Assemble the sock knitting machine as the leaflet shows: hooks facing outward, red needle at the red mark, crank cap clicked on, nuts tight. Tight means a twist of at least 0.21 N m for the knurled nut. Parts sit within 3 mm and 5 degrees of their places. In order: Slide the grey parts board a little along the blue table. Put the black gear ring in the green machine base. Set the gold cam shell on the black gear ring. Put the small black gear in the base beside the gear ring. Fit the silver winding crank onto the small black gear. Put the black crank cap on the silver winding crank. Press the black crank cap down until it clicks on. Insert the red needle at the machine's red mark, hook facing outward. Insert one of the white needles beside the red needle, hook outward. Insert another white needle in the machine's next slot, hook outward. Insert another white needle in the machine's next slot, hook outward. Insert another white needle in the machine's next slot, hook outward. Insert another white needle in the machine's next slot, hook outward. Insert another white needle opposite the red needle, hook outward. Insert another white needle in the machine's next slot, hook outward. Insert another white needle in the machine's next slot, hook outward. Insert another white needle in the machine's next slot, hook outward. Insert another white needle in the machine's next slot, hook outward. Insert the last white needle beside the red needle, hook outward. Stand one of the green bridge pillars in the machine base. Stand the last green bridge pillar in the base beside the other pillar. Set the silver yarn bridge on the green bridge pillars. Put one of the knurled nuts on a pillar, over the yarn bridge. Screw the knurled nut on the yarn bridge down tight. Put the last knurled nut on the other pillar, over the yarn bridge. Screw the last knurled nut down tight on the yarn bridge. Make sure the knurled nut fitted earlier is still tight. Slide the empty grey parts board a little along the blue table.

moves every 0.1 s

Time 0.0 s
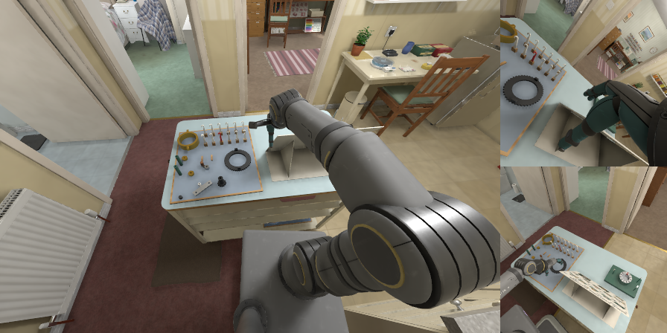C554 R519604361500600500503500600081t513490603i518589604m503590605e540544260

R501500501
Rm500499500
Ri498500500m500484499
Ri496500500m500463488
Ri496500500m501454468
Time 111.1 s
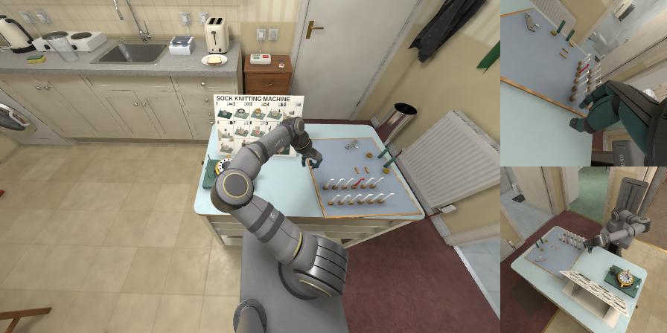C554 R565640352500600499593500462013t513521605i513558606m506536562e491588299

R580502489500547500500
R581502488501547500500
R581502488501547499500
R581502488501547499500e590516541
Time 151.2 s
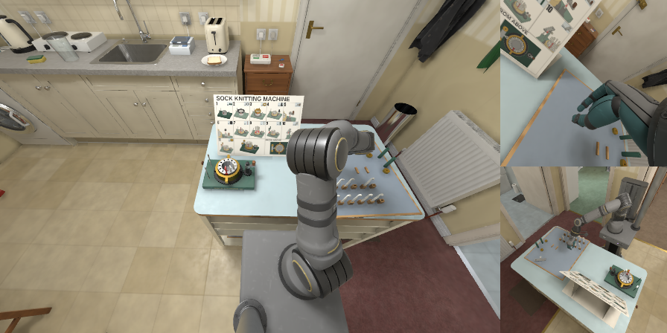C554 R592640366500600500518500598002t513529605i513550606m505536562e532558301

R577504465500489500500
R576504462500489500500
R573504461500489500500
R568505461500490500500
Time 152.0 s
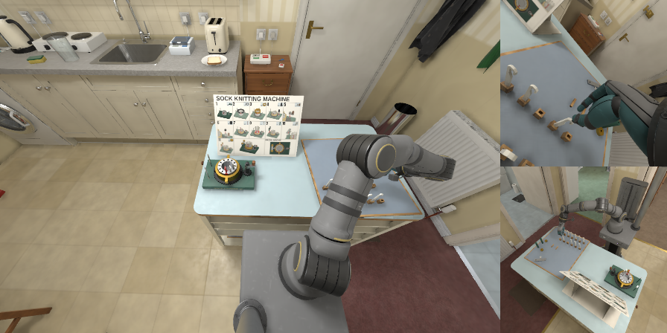C554 R631645345500600500497500600002t513529605i513550606m505536562e563570308

R504505498
hold
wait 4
R499500500
hold
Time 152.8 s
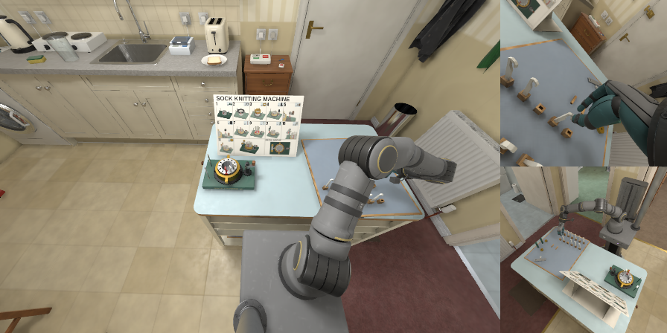C554 R632646345500600500497500600002t513529605i513550606m505536562e564570309

hold
R499499500
hold
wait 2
R500505500t500498500i500502500
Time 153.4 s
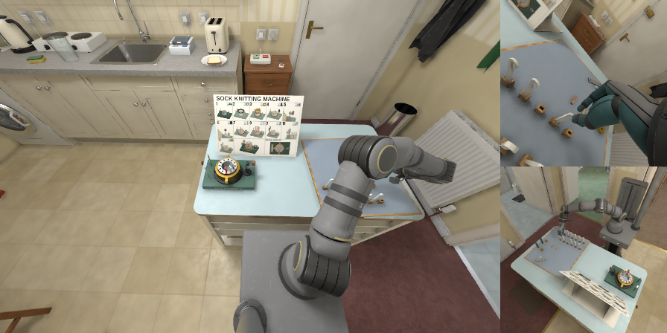C554 R632646344500600500497500600002t513529605i513550606m505536562e564570309

R500511500
R500515499
R500515499
R499511500
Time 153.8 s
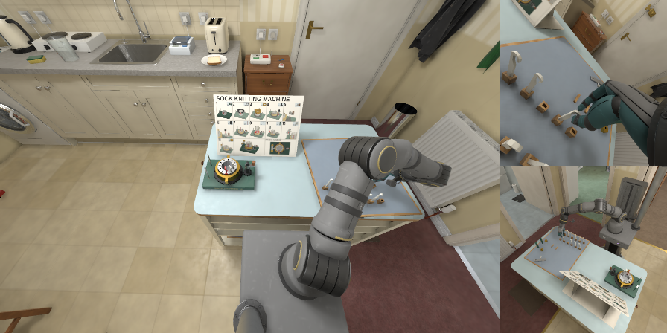C554 R632650344500600500497500600005t512527605i513551605m505536562e565572309

hold
hold
R500500500
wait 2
Rt500506500i500495500
hold
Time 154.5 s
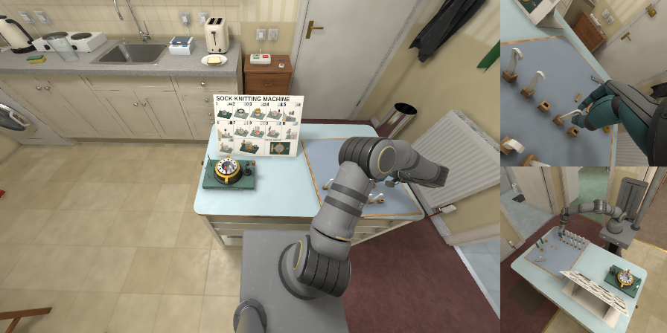C554 R632651344500600500497500600003t512528605i513551606m505536562e565572309

Rt500506500i500494500
Rt500506500i501494500
R500495500t501504499i501496499
R500486500t501507497i501492497m500500498
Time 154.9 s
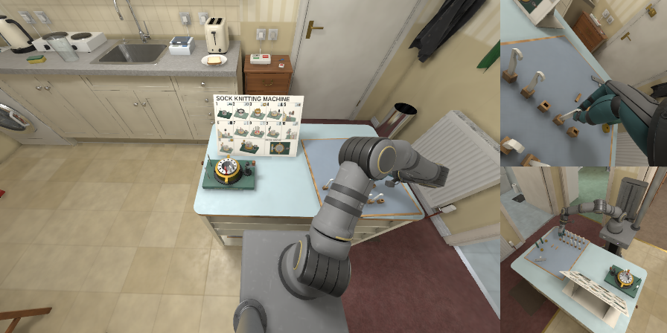C554 R632651344500600500497500600000t512533605i514545606m505536562e565572309

R499477502t501509496i501492496m500500497
R496471504t501511496i501494497
R487470514500501500500t501510497i501496498m500500497
R474472528i501496498e473487500
